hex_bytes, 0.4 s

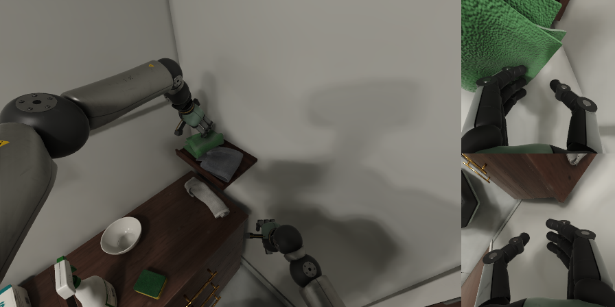R 131 724 329, -10 89 45, -2 -46 89, 28, tips 0 -24 145, 23 22 147, 0 22 147, -23 22 147. L -130 445 650, 14 88 46, -87 -11 48, 40, tips 0 30 145, 23 -28 147, 0 -28 147, -23 -28 147. Base. Head -8 42. Camera 813, 0 67 74, 100 0 0

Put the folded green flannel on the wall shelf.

800800800800800800C6B80080080080080080080080080080080080075C7FF68B800800800AF1800800800800800800800800800800800800800800800800800
